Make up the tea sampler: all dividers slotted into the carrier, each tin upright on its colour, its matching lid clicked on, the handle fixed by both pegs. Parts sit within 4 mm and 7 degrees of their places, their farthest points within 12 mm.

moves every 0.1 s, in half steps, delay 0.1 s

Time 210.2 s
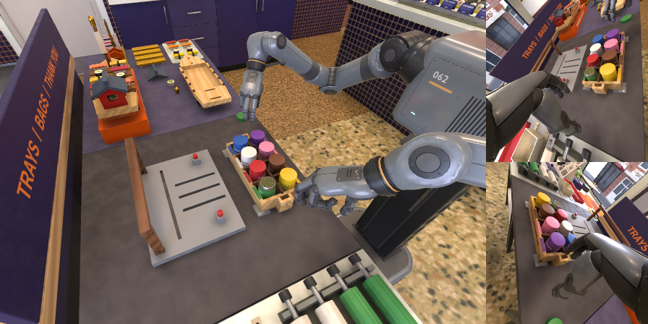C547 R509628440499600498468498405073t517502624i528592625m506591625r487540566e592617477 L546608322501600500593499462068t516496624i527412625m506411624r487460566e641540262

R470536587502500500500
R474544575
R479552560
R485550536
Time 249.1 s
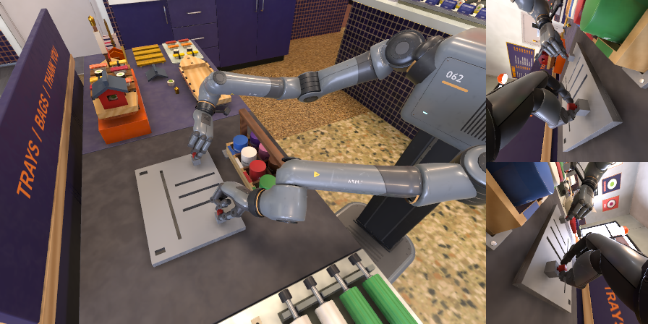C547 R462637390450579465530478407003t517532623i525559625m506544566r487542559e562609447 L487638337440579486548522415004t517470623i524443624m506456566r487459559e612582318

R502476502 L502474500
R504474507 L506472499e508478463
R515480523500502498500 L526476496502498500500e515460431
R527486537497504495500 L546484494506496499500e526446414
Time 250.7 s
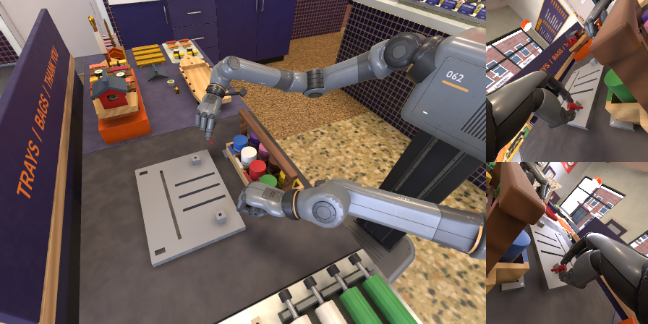C547 R474633407485591462468459414003t516532623i525559625m506545565r487543558e572613461 L507633334462591514585541466004t517470623i524443624m506455565r487458558e630590289

R516506525492522471500 L529506493528478488500
R514508528490522472500 L531508493526478488500
R516506527490522472500 L531508493526478488500
R518506527490522472500 L533508493528478488500
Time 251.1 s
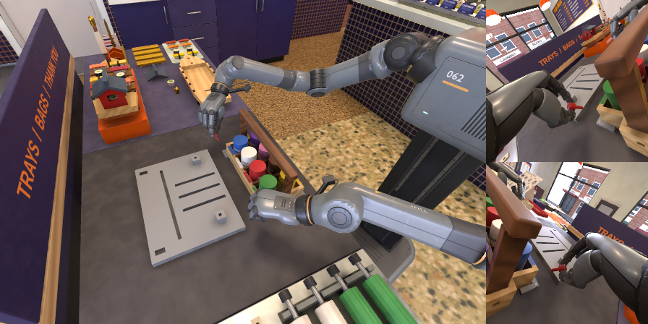C547 R478635413498590457446463425003t516532623i525559625m506545565r487543558e576614464 L514635333467590527592537490004t517470623i524443624m506455565r487458558e637600287

R519508529492522471500 L533508493528478488500
R516508527492522471500 L532510495528478488500
R516508525490522472500 L530510495528478490500
R516508525490522472500 L527510494528478490500
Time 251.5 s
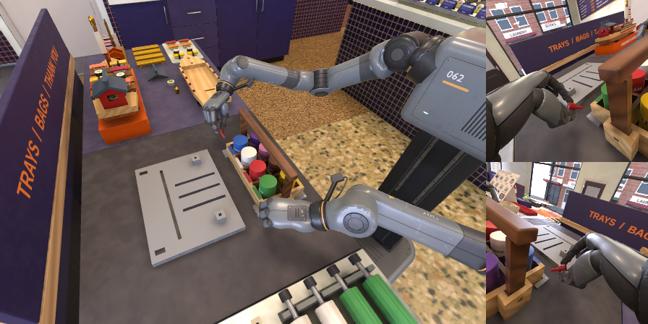C547 R481636418509586451429471436003t516532623i525559625m506545565r487543558e581616467 L520636332469587539595529511004t517470623i524443624m506455565r487458558e645608287

R515508523492522471500 L528508496528478488500e529528502
R515508521492522471500 L528508498528478488500
R515510521490522472500 L526510496528478488500
R515508519490522472500 L524510497528478488500
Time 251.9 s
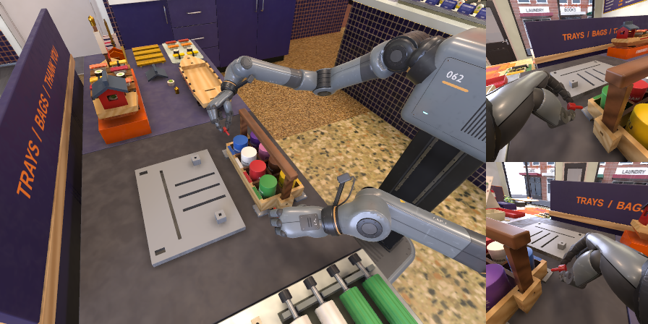C547 R485638423518580442414484452003t516532623i525559625m506545565r487543558e585617470 L526638332468580551593516532004t517470623i524443624m506455565r487458558e651615288

R514510517490522472500 L524510497526478488500
R514508517490522472500 L522510497526478488500
R514508515490522472500e518498515 L520510500528478488500
R513510513492520471500 L520510500528478488500
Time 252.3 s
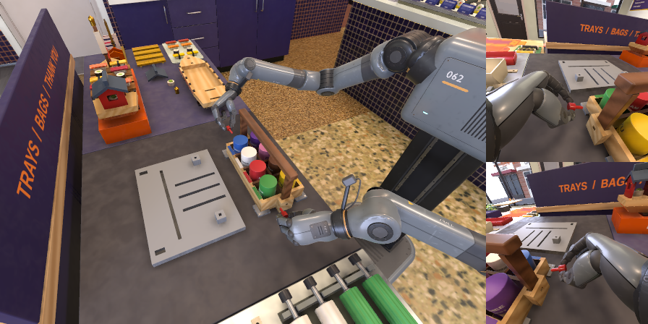C547 R489639427524569431405503470003t516532623i525559625m506545565r487543558e589618473 L532640332465570563586497551004t517470623i524443624m506455565r487458558e657621292

R516512517492518475500 L525512501524480489500
R523516520493516479500 L530518504521484491500
R529522512495510487500 L529522512513488495500
R529526502 L523526520
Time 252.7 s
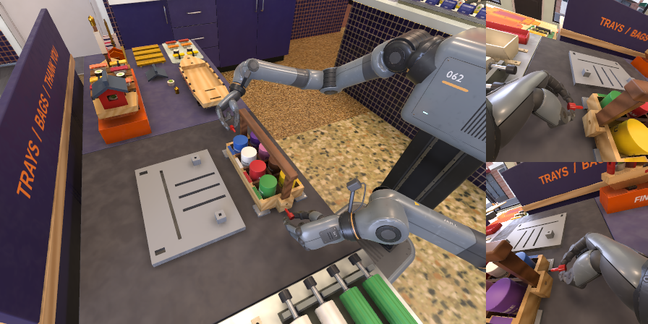C547 R493643430526561425403517480003t516532623i525559625m506545565r487543558e594619475 L538643333461562568578483560004t517470623i524443624m506455565r487458558e663627296

R524522497 L513524520
R513514495500500500500 L505516513
R505508497 L501508506
L500502502
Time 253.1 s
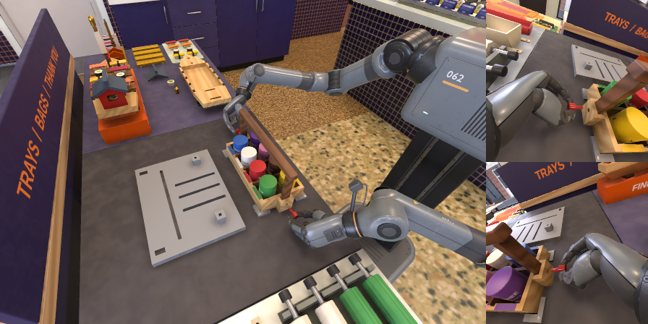C547 R497646429526561425403517481003t516532623i525559625m506545565r487543558e598620475 L539647336461562568578482560004t517470623i524443624m506455565r487458558e665629298

hold
hold
hold
R503502495500504500500 L497502505504506501500
R504504491498506498500 L494506511509510502500
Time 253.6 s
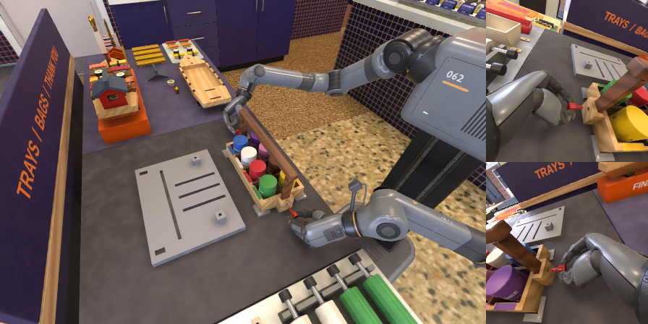C547 R497646429525561425403517481003t516532623i525559625m506545565r487543558e598621475 L539647336461562569578482560004t517470623i524443624m506455565r487458558e665629298

R504504491t502506499i499493498 L494506510507508503500
R505502493 L495502507505504503500
R503502495 L497500507
R503500495 L499500506
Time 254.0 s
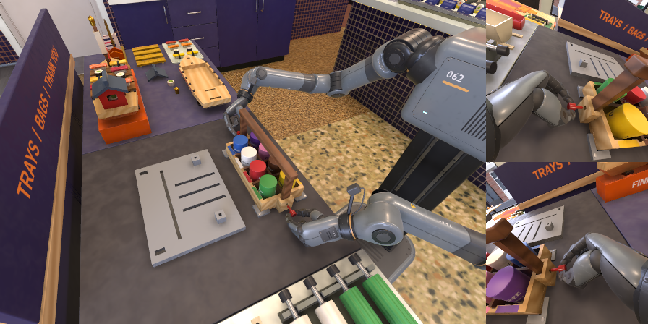C547 R498647427524560423403518483003t517532624i524558625m506545565r487543558e599622475 L538648339464557573581481555004t517470623i524443624m506455565r487458558e664628298

R503498495 L499500504e497498497
R503500495 L499502504
L497500505
hold
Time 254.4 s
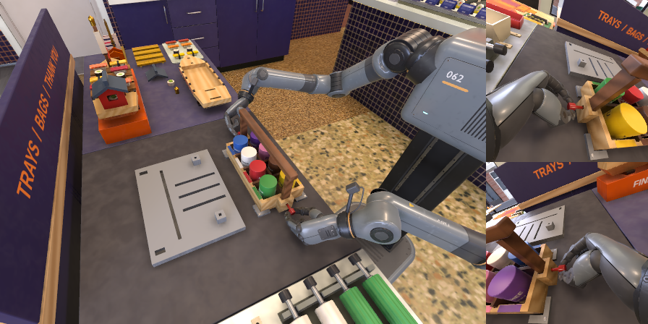C547 R498647426524560423403518483003t517532624i524558625m506545565r487543558e600622475 L538648340464557573581481555004t516470623i524443624m506455565r487458558e663628298

hold
hold
hold
hold
hold
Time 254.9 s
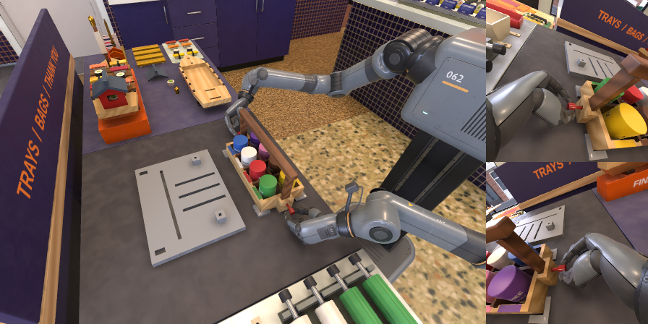C547 R498647426524560423403518483003t517532624i525558625m506545565r487543558e600622475 L538648340464557573581481555004t516469623i524443624m506455565r487458558e663628298

Rt501503499i500497499 Lt501498500i500503499
Rt501500500i500499500 L500500500t499500500i500501500
Rt500499500i500501500 Lt500501500i500499500
Rt500498500i500502500 Lt500502500i500498500
Rt500498500i500502500 Li500497500
Rt500497500i500503500 L500500498t500502500i500497500
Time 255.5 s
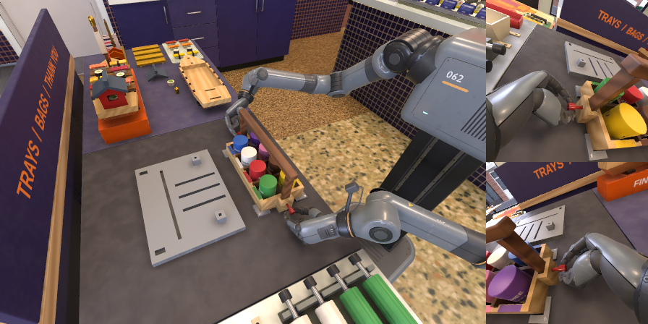C547 R498647426524560423403518483007t517530624i525560625m506545565r487543558e600622475 L538648340464557573581481555007t516472623i525441624m506455565r487458558e663628298

R496500509t500496500i500506500m500499504r500499503 L504500491i500495500m500501502r500501502
R494498520t500497500m500499506r500499505 L509500484t501501500i501495500m500501505r500501505
R501496524t500499500m500499507r500499505 L512498481i500496501m500500506r500501505
R513496522m500500505r500499505 L515498484i500497501m500500506r500501505
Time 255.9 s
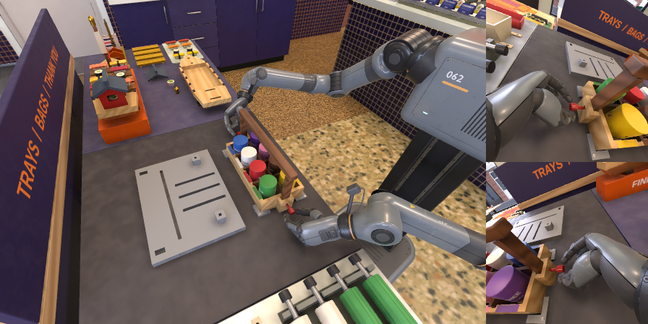C547 R497647429524560423403518483012t517526624i525566625m506544570r487542562e600621475 L539648338464557573581481555010t516473623i525436624m506456568r487459562e665628296

R520498516m500500504r500499504 L519496494t500501501m500500505r500501504
R523496511 L523494501r500500503
R518498506 L524494507m500500502
R509498502 L520496508
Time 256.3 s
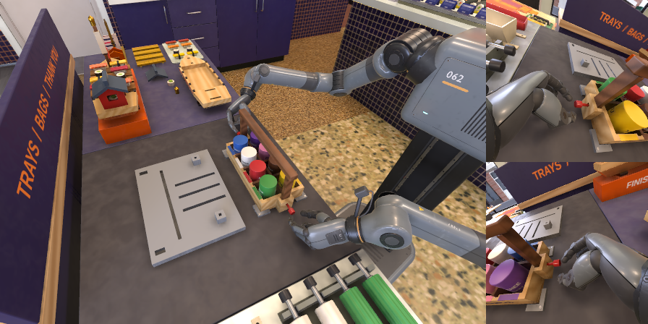C547 R502646432524560423403517483012t517527624i525566625m506544575r487540566e604621477 L544647337464557573581481555012t516474624i525434625m506456574r487460566e669628295

R502500502 L511496506m500500501
L507498505
hold
hold
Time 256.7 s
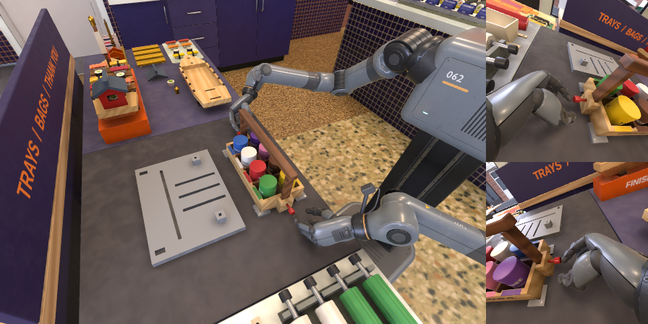C547 R502646432524560423403518483012t517527624i525566625m506544575r487540566e604621477 L546646338464557573581481555012t516474624i525434625m506456575r487460567e671629296

hold
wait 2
L498500500
R502500498 L497500503
R503500493 L497500507
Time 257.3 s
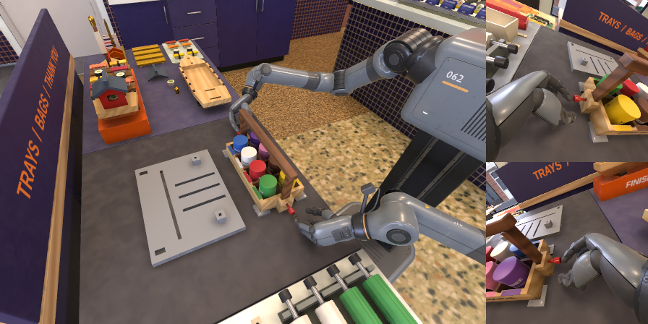C547 R502646432524560423403518483012t517527624i525566625m506544575r487540566e604621477 L545647338464557573581481555012t516474624i525434625m506456575r487460567e670629296

R504500491 L498500511
R506498489500500500500 L498500511
R506500489 L497500513
R506502489 Li500499500
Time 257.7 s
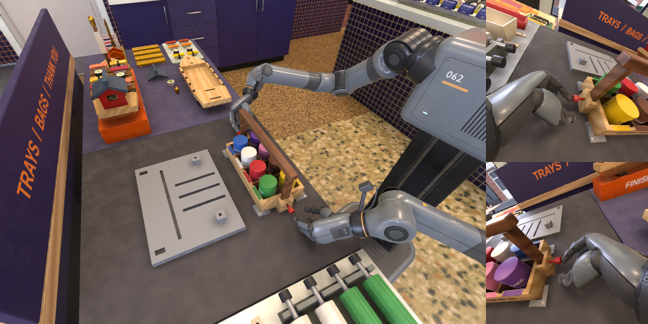C547 R503646432523560423403517484012t517527624i525567625m506544575r487540566e605622477 L545647339463558573581481555012t516474624i525434625m506456575r487460567e670629297

Ri500499500
hold
Ri500498499
hold
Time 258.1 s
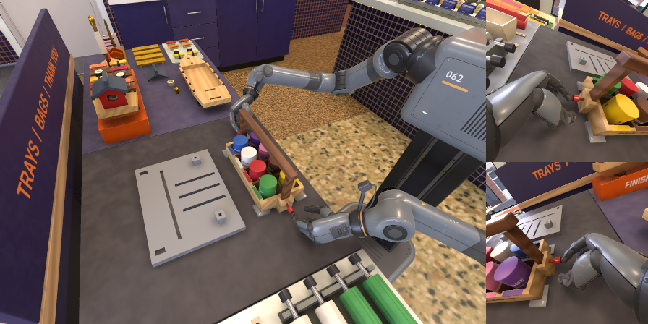C547 R503646432523560423403517485012t517527624i525567625m506544575r487540566e605622477 L545647340463558573581481556012t516474624i525434625m506456575r487460567e670630297

hold
hold
R502500491i500500501
hold
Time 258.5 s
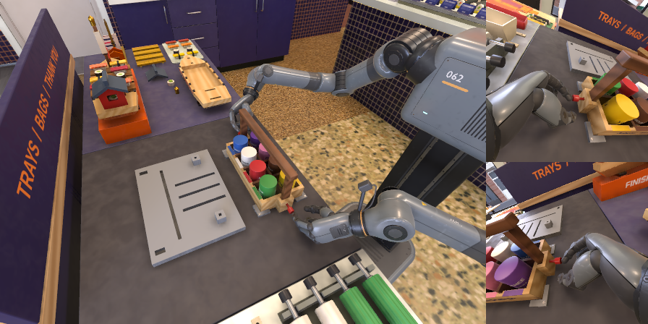C547 R503646431523560423403518484011t517527624i525564624m506544575r487540566e605622477 L545647340463558573581481556012t516474624i525434625m506456575r487460567e670630297

R504500489i500501501 L497498507
R505500485i500502501 L498496509
R504500483 L496496511
R504502483i500503501 L497496513
R506502480 L497498513
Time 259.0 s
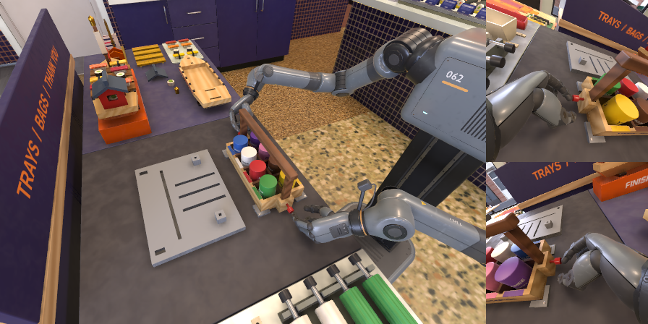C547 R503646431523560423403517485012t517527624i525566625m506544575r487540566e605622477 L544646340463558573581481556013t516474624i525433625m506456575r487460567e669630298

R508502480 L497498513
R508500482 Li500501501
Ri500496499
Ri499495499 Li500502500
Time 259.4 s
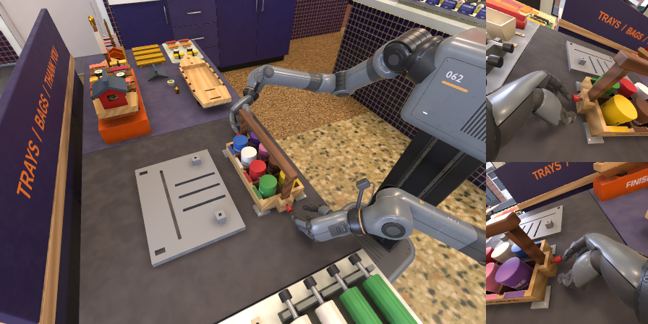C547 R503646430522560423403517485014t517527624i526571626m506544575r487540566e605622477 L544646341463558573581481556013t516474624i525432626m506456575r487460567e669630298

Ri499493499 L500498510
Ri499492499 Li500503499
Ri499491498 Li500504499
Ri499491498
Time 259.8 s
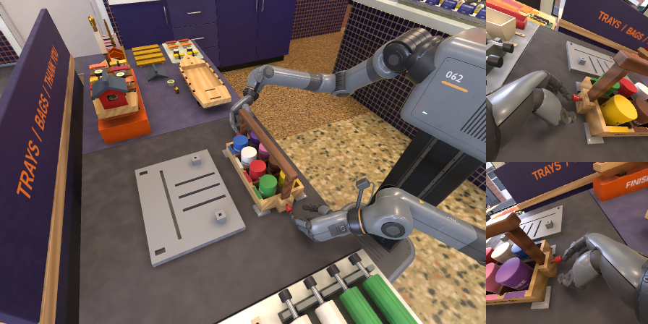C547 R503646430522560423403517485014t517527624i526571626m506544575r487540566e605622477 L544646341463558573581481556013t516474624i525433625m506456575r487460567e669630298

Ri499490498
Ri499491498
Ri499492498
Li500502500
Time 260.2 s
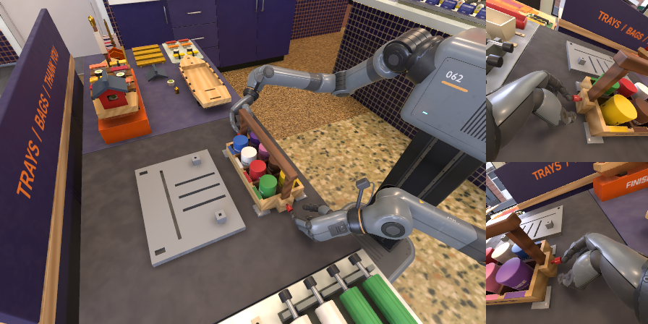C547 R503646430522560423403517485011t517527624i525564624m506544575r487540566e605622477 L544646341463558573581481556012t516474624i525434625m506456575r487460567e669630298

R506502489
Ri500498500 Li500501500
Ri500499501
Ri500500501 Li500499500
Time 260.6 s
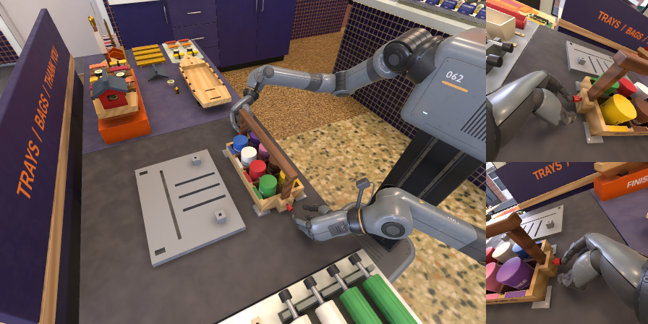C547 R503646430523560423403517485010t517527624i525562624m506544575r487540566e605622477 L544646341463558573581481556011t516474624i525436625m506456575r487460567e669630298

Ri500501501
Li500498501
Ri500502501 Li500497501
R505502485i500503501 L496498509
R504504481 L494500511i500496501
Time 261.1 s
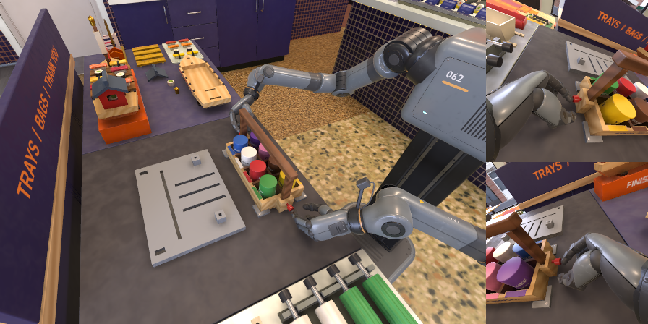C547 R503646430523560423403517485010t517527624i525563625m506544575r487540566e605622477 L544646341463558573581481556011t516474624i525436625m506456575r487460567e668630298

R505504478i500503500 L493500514
R505504478i500503500 L493500514i500496501
R507502478 L493498514i500496501
R507500478 L495498515i500498500
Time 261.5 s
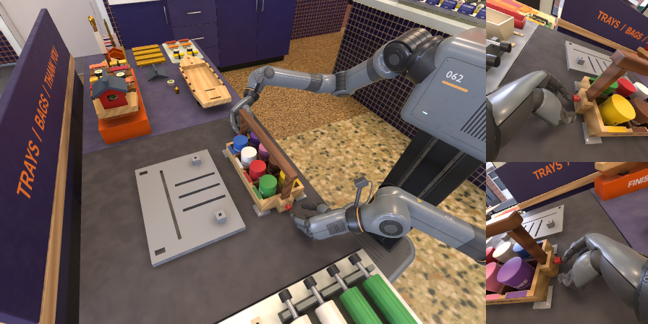C547 R503646428522560423403517485012t517527624i525567625m506544575r487540566e606622477 L543647342463558573581481556012t516474624i525434625m506456575r487460567e667630299

R509502477 L496498517
R509502477 L494498520
R509502475i500499500 L495498522
R511502475i500498501 L495498524
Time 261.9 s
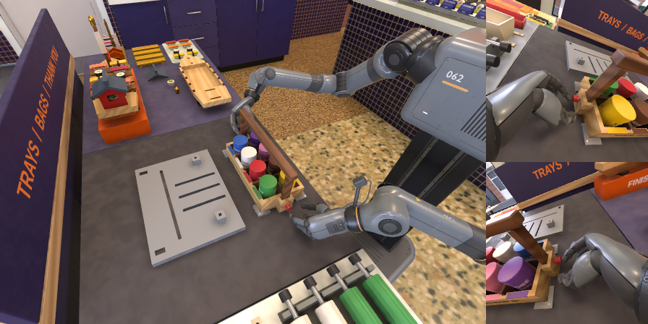C547 R503646428522560423403517486013t517527624i525568625m506544575r487540566e606623477 L543647342463558572580481557012t516474624i525434624m506456575r487460567e667631299

R510502473 L493498526i500498501
R510502473i500498501 L494498528
R510504473i500496500 L492498530
R512504471i499494499 L492498528
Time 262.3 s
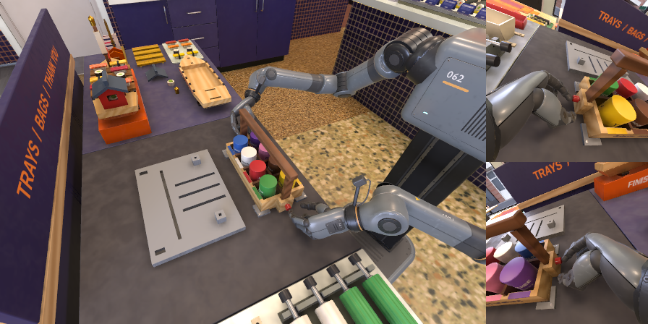C547 R504646427521560423402517487014t517527624i526570626m506544575r487540566e607623476 L542647343462558572580481557012t516474624i525434624m506456575r487460567e667631300

hold
Ri499493499 Li500497502
Ri499492498
Ri499491498
hold
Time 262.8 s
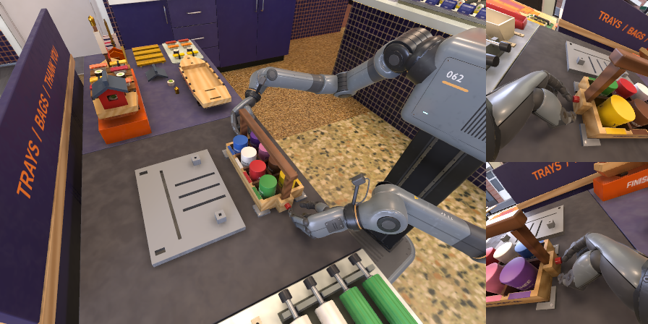C547 R504646427520561423402517487013t517527624i526570625m506544575r487540566e607623476 L542647343462558572580481558012t516474624i525435625m506456575r487460567e667631300

Ri499490498
Ri499490498
R512504473i499489498 Li500495502
hold
R509504477498492498500i499488498 L495500524502506502500
R508502482500494498500i499488497 L496500519
R506502489500496500500i499488497 L497500513502504500500i500495501
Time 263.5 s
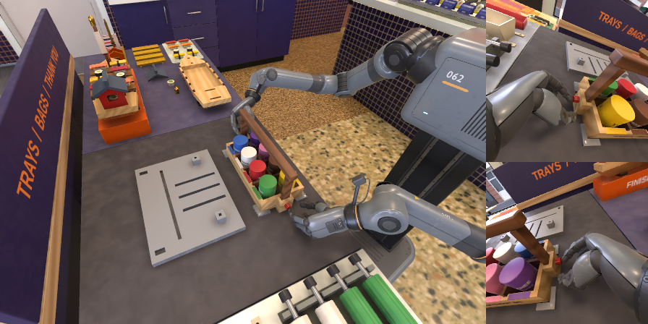C547 R504646427520561423402517488012t517527624i525567625m506544575r487540566e607623476 L542646343462558572580481557012t516474624i525435626m506456575r487460567e667631300

R505502493i499488497 L497500507500502500500i500494501
R502500500500498500500 L500500500i500494500e498494492
R500500502 L501500496500500500500e500494490
R500500502i500496499 L501500494
